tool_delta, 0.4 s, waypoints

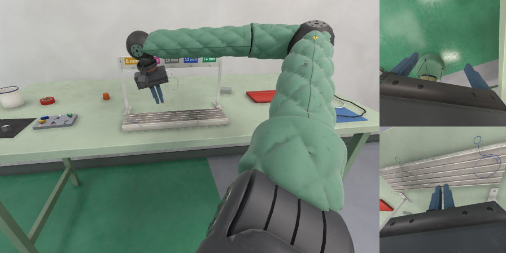R -117 302 703, 19 96 18, -97 22 -14, 6. L -517 244 256, 0 100 0, 46 0 89, 110. Camera 406, 0 52 86, 100 0 0

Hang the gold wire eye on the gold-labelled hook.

R510521443511492407498 L500500500500500500500
